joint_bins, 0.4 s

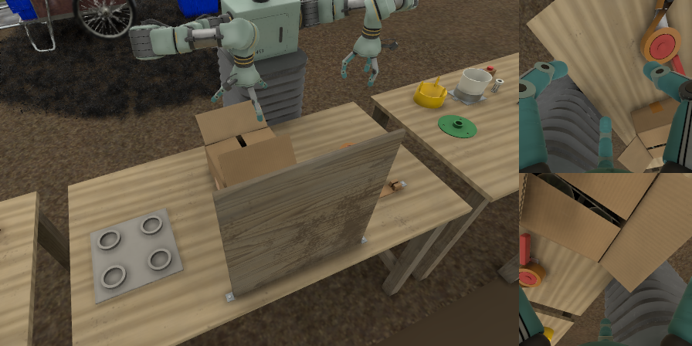R joints 117 50 -98 121 -106 112 33, 399 -218 288, 0 -1 -100, -100 -1 0, 142, tips 0 -109 127, 96 55 129, -96 56 129. L joints 112 51 -93 118 -111 118 29, 411 242 286, 0 -1 -100, 100 2 0, 99, tips 0 57 147, 50 -29 147, -51 -29 146. Torso joints 348. Base. Camera 1249 -534 921, -63 26 -73, 41 91 -2

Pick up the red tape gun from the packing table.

128 124 129 128 128 128 131 255 128 128 128 128 128 128 128 128 128 128 131 127 128 128 127 125 179 128 128 128 128 128 128 128 128 128 128 128 126 128
